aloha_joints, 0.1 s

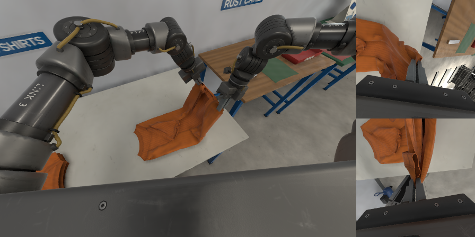R joints 105 43 -107 117 -67 21 -33, 434 -224 288, -19 26 -95, 30 -90 -31, 5. L joints 95 -7 -103 63 -50 10 5, 608 -156 287, 16 -48 -87, 27 -82 50, 3. Torso joints 852. Base. Head -5 58. Camera 119 -8 733, 53 -5 -85, -9 -100 0
[1.666, -0.129, -1.793, 1.106, -0.868, 0.168, 0.084, 0.03, 1.826, 0.749, -1.872, 2.042, -1.169, 0.365, -0.579, 0.04, 0.852, 0.000, 0.000, 0.000, -0.088, 1.013]

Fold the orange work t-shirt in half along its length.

[1.668, -0.047, -1.768, 1.229, -0.864, 0.120, 0.104, 0.01, 1.819, 0.717, -1.849, 2.036, -1.160, 0.405, -0.547, 0.02, 0.852, 0.000, 0.000, 0.001, -0.088, 1.013]
